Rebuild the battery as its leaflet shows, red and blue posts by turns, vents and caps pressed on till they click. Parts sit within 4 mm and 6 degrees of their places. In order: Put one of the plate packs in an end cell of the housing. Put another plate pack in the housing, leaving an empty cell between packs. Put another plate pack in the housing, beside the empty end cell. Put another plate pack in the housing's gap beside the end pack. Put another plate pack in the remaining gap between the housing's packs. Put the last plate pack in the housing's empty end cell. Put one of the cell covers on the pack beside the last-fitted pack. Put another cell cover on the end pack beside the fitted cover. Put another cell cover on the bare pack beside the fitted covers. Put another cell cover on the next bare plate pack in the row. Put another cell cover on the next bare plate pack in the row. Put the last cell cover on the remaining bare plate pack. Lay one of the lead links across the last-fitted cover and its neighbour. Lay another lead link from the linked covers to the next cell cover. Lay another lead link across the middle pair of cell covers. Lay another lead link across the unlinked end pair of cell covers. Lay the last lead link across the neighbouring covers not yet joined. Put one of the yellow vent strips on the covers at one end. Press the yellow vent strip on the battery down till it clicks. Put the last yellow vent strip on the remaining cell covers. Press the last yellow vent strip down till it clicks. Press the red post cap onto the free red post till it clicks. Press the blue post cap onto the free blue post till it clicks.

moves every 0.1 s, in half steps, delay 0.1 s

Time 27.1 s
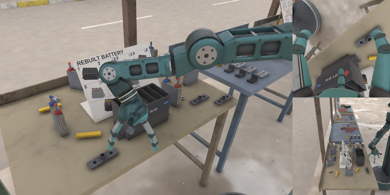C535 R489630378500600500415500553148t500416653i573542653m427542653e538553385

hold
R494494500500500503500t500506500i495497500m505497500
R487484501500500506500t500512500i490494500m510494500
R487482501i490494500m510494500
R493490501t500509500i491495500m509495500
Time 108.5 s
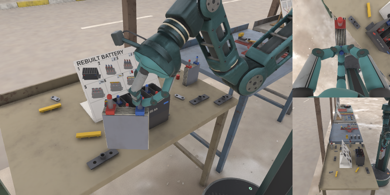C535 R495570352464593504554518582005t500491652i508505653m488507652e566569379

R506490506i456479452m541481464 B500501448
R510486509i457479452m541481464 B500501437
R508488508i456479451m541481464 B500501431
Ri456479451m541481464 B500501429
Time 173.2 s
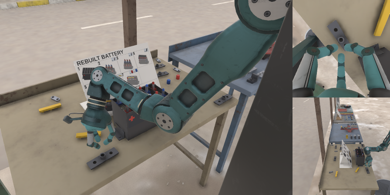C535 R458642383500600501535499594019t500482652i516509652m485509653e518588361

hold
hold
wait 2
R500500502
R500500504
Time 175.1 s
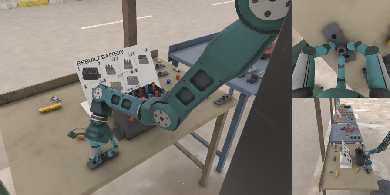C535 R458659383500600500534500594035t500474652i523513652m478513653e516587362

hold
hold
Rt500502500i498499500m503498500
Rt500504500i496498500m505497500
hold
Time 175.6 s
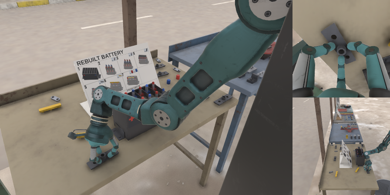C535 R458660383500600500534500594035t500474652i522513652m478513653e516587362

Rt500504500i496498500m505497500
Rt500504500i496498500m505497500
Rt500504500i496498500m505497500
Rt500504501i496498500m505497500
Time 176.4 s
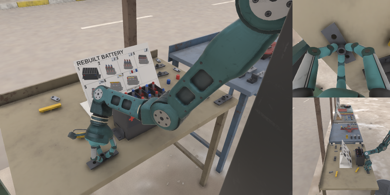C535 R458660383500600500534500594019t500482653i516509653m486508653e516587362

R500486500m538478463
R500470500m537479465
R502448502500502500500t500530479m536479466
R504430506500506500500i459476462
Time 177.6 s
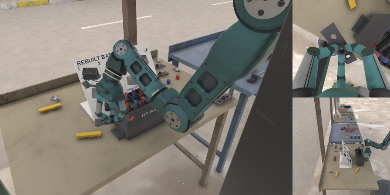C535 R470620397500600500580500560015t500484651i516509652m489506651e525590364

R554452581502554500500
R558466586502552498500m537480467
R562482588500552498500m537480467
R566490590500552500500m537481467
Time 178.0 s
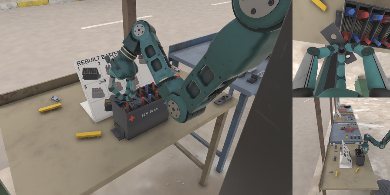C535 R482609414500600500597500523015t500484651i516509652m489506651e528588372

R566498588502550500500m537481467
R564502588502548498500m537481467
R560508580502544498500m537481467
R553510571502540500500t501530479m537481467
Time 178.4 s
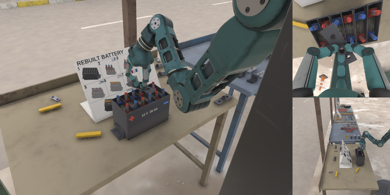C535 R496608433500600499599500485015t500484651i516509652m489506651e533585379

R542510553502530500500t501530479m537481467
R529508538502520500500t501530479m537481468
R513504521502512500500t501530479i459476460m537481468
R504502506t501530479i459476460m537481468
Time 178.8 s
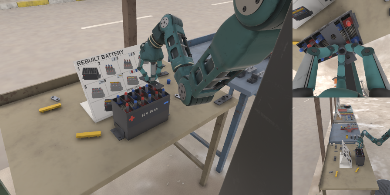C535 R505610446500600499593500462015t500484651i516509652m489506651e537584383

Rt501530479i459476460m537481468
Rt501530479i460476461m537482468
Rt501530479i460476461m537482468
Rt501530479i460476461m537482468
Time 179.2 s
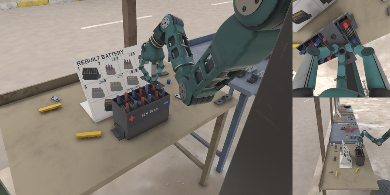C535 R506610446500600500592500460015t500484651i516509652m489506651e537584383

R500506498502500498500t501530479i460476460m537482468
R498516496504502498500t501530479i460476460m537482468
R498520494504504498500t501530479i460476461m537482468
R498518496504506498500t501530479i460476461m537482469
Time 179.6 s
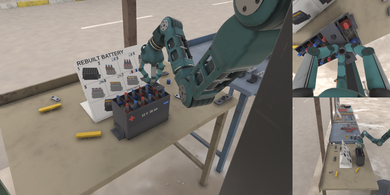C535 R505613446501600502591500460015t500484651i516509652m489506651e537584382

R498516496502504498500t501530479i460476461m537482469
R500516498t501530479i460476461m537482469
R500516500t501530479i460476461m537482469
R500518500t501530479i460476461m537482469
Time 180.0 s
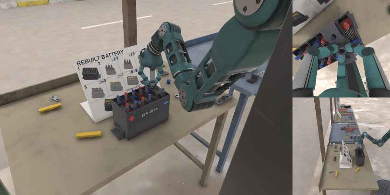C535 R505616445503600503590499457015t500484651i516509652m489507651e537586379

R500520500t501530479i460476461m537482469
R500520500t501530479i460476460m536483469
R500520500t501530479i460476460m536483469
R500520500t501530480i460476461m536483470
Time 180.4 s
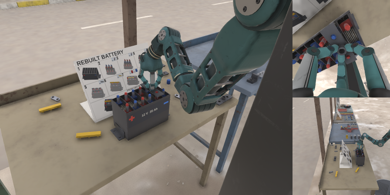C535 R505621446502600503591499457015t500484651i516509652m489507651e537587378

R500518500t501530480i460476461m536483470
R500514500t501530480i460475461m536483470
R500510500t501530479i460475460m536483470
Rt501530479i460475460m536483470
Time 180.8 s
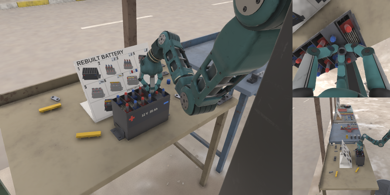C535 R505624446502600503590499457015t500484651i516509652m489507651e538587377

Rt501530479i460475460m536483470
Rt501530479i460475460m536483470
Rt501530479i460475460m536483470
R500504500t501516491i476485484m521491488
Rt500500501i499500500m501500500
Rt500499500i501500500m499500500
Rt500499500i501501500m499501500
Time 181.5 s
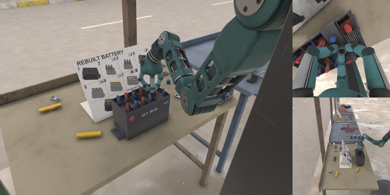C535 R505624445502600503590499457016t500483651i516509652m488507651e538587376

Rt500499499i501500499m499501499
Rt500498500i501501500m498501500
Rt500493500i504503500m491505500
Rt500490501i505503500m490506501
Rt500489502i506503501m489507502
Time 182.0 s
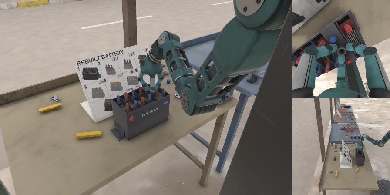C535 R505624446502600503591499458025t500479651i519511652m484509651e538587376

Rt500491502i503502500m490505502
R500498500t500496502i500500501m494503502
R500486498t500504499i491495497m506497499
R500466500t500519493i477487488m523487489
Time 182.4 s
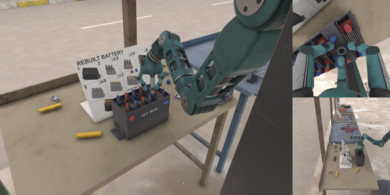C535 R505624445502600503591499457040t500470652i523513652m475514652e538587377

R502444500t500531484i465480475m537479475
R516432501502506498500t500497502i507504503m495503503
R540424503502514498500
R558424504502522500500
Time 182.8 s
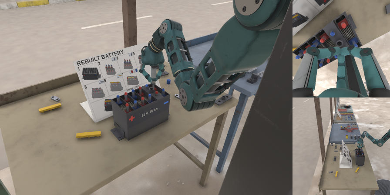C535 R508611446503600504589499455006t500486647i509505646m491505647e537586379

R567426506504526502500
R568432503508526499500
R568430503512526499500
R564434504514526499500
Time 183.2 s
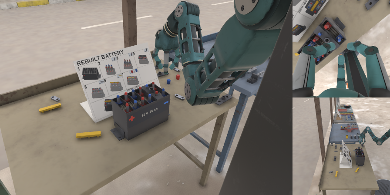C535 R522596447503600508579502439034t500474652i522513652m478513653e541584383

R560440502514524497500
R550450503512520497500
R538462501510514497500
R524478502506510498500
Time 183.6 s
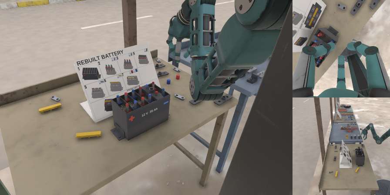C535 R534583447506598518568509427034t500474652i522513652m478513653e545582386

R508490501
R500498500
hold
hold
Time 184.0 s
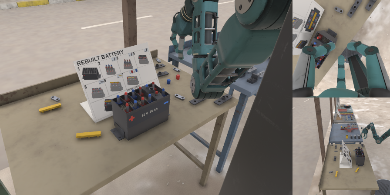C535 R536581448507598519566509425034t500474652i522513652m478513653e546582387

hold
B500500501
B500500511
B500500528
R498500500 B500500545
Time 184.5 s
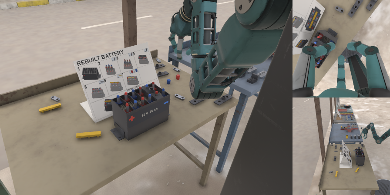C535 R534581447507598519568509427034t500474652i522513652m478513653e545582387

R496500500 B500500555
B500500554
B501500544
B501500526
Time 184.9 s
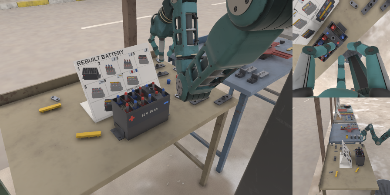C535 R513581443504598520578509438034t500474652i522513652m478513653e535582385

B502500511
R506500501 B509500505
B519500510
R499502506 B530501522
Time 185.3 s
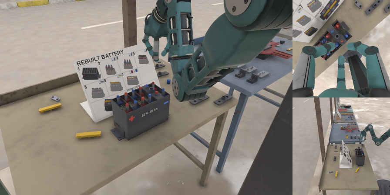C535 R510581443504598521580510440034t500474652i522513652m478513653e532582386

B539501533
R491506509 B547502537
R493504505 B554503542
B560504545
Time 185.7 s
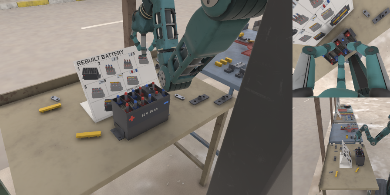C535 R495581457502598520584509446034t500474652i522513652m478513653e523582400

B565504546
B568505546
B569505546
B569505543
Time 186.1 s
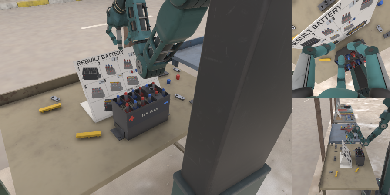C535 R467581475499598520590509458034t500474652i522513652m478513653e503582421

B567504539
B562504536
B557504533
B550503528
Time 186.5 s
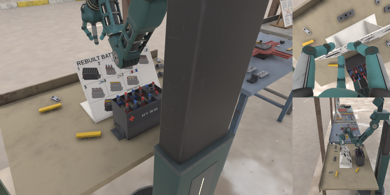C535 R438582490497598520595509470034t500474652i522513652m478513653e480582441

B542503522
B533502517
R505496499 B524502510
R507496497 B513502504
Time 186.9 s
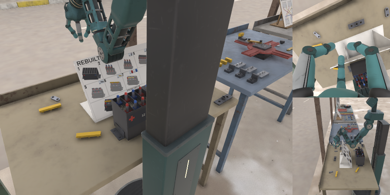C535 R419582497496598520597509476034t500474652i522513652m478513653e463582452

hold
hold
hold
hold
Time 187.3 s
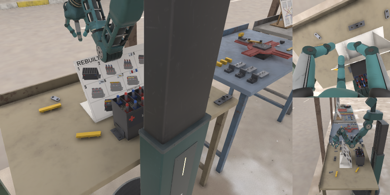C535 R419581498495598520597509476034t500474652i522513652m478513653e461582454

hold
hold
hold
hold
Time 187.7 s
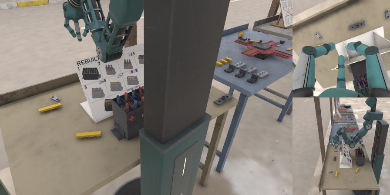C535 R418581498495598520597509477034t500474652i522513652m478513653e461582454

hold
R504512505498494499500 B500500500
R508528514495484497500
R514548523494474494500
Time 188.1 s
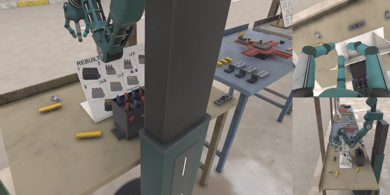C535 R419583498495598519598508480034t500474652i522513652m478513653e462582454

R522562530494464491500
R528578538491454488500
R530590544489446487500
R531598545492444486500
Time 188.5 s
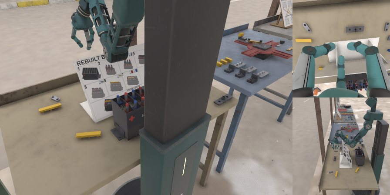C535 R424598505499599512600500509034t500474652i522513652m478513653e467583456

R531598545495444485500
R531596545498444487500
R533596543499444490500
R536596541501440494500
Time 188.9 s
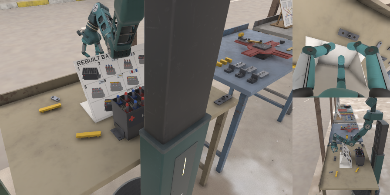C535 R431619515505600509587492549034t500474652i522513652m478513653e470581461

R540590538503438495500
R540576531502442497500
R537558520501448498500
R532538510500458500500
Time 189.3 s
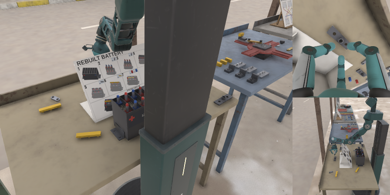C535 R440637522504599511558489581034t500474652i522513652m478513653e471576468

R521520503500470500500
R512508500501484498500
hold
hold
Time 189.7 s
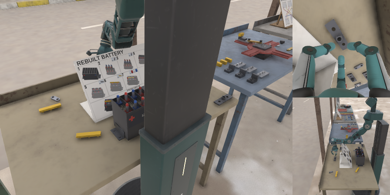C535 R444641523502599512542489590034t500474652i522513652m478513653e472574471

R500500500500500500500
hold
R500502500
R499516502
R499534502498500499500
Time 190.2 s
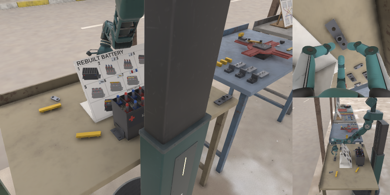C535 R444642523502599512542489590034t500474652i522513652m478513653e472574471

R498546503497500498500
R498552503496500500500
R499550502
R502544501503500502500
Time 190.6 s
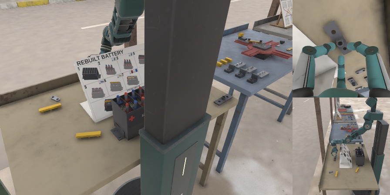C535 R443651523503600509542490590034t500474652i522513652m478513653e470568476

R500534500506500501500
R501522498506500501500e492472521
R499512497e494480513
hold
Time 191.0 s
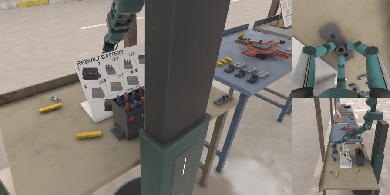C535 R444658524502599512542488590034t500474652i522513652m478513653e468561482

hold
hold
Rt500501500i499499500m502499500
Rt500505500i496498500m505497500
hold
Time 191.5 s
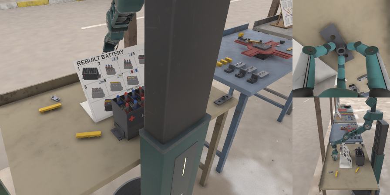C535 R444659523502599513542488590034t500474652i522513652m478513653e468560482

Rt500505500i496498500m505497500
Rt500505500i496498500m505497500
Rt500505500i496498500m505497500
Rt500505500i496498500m505497499
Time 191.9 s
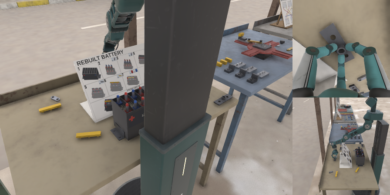C535 R444659523502599513542488590023t500480652i518510652m484509653e468560482

Rt500504498i496497498m506497497
Rt500517491i479488487m523487485
Rt500529481i465480471m536479469
Rt500534476i460477463m541476461
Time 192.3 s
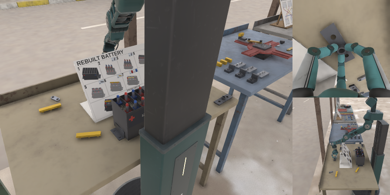C535 R444659523502599513542488590018t500483652i516509652m486508653e468560482

R501488503498500499500t500529481i463479469m536479469e506520487
R501474503494500499500t500523486i469482476m529484478e509532477
R500462500i469482477m528484479e513546466
R501454498t500526483i465480472m532482474e513550459
